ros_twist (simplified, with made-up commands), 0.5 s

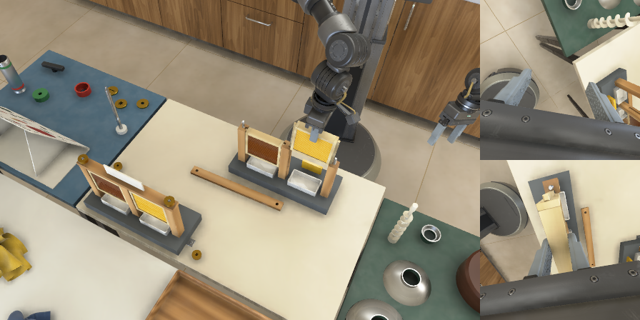R 645 -79 301, -1 -3 -100, 98 -21 0, 26. L 471 296 188, 33 -19 -93, 58 -73 36, 86. Base. Camera 1404 -72 1210, -55 -17 -82, -28 96 -1

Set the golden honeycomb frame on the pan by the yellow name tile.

right_twist: {linear: {x: -0.001, y: -0.005, z: -0.012}, angular: {x: 0.05, y: -0.01, z: 0.00}}
right_gripper: {position: 0.020}
left_twist: {linear: {x: 0.000, y: 0.000, z: 0.000}, angular: {x: 0.00, y: 0.00, z: 0.00}}
left_gripper: {position: 0.086}
cmd_vel: {linear: {x: 0.000, y: 0.000}, angular: {z: 0.000}}
